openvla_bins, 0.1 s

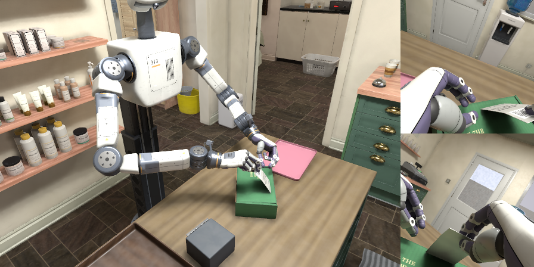R 209 135 1076, 76 58 28, 63 -58 -51, 0, tips 15 43 123, 23 54 125, 6 55 124, -10 43 56, -22 41 51. L 272 127 1162, -12 92 -38, -99 -7 16, 12, tips 15 -33 125, 23 -60 125, 6 -61 126, -10 -40 66, -21 -39 60. Base. Camera 820, -4 -86 -50

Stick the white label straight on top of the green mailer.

123 132 131 128 128 128 0 128 128 128 128 128 128 128 128 128 128 128 128 128 128 128 126 131 125 134 134 118 33 128 128 128 128 128 128 128 128 128 128 128 128 128 128 128 128 128 128
